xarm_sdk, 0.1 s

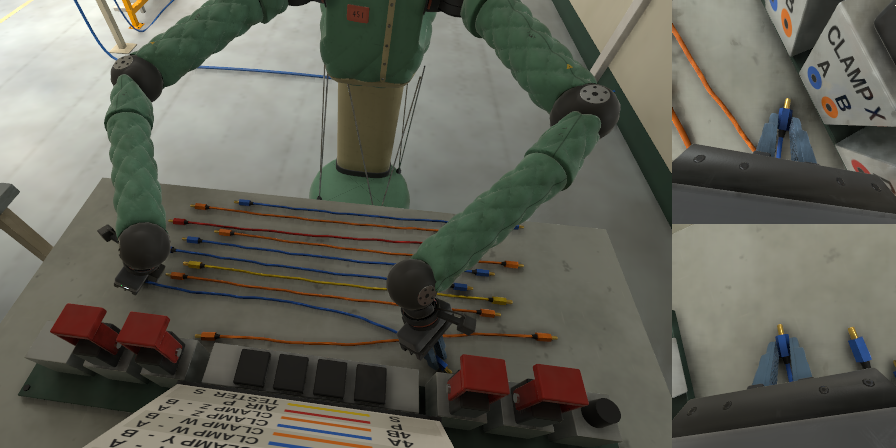R 937 -451 17, -6 -49 -87, -99 11 0, 17. L 1014 230 19, 30 40 -86, 80 -59 0, 17. Base. Camera 1254 53 764, -59 -8 -81, -15 99 1
right.set_servo_cartesian([937.2, -451.1, 17.0, 179.9, -29.9, -96.3])
right.set_gripper_position(131)
left.set_servo_cartesian([1013.9, 229.6, 18.7, 179.8, -30.1, 53.6])
left.set_gripper_position(133)
base.move(0.0, 0.0, 0.0)

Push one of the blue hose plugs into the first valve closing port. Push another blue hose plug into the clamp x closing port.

right.set_servo_cartesian([937.1, -451.4, 16.8, 179.9, -29.9, -96.3])
right.set_gripper_position(0)
left.set_servo_cartesian([1014.0, 229.6, 18.6, 180.0, -30.1, 53.5])
left.set_gripper_position(7)
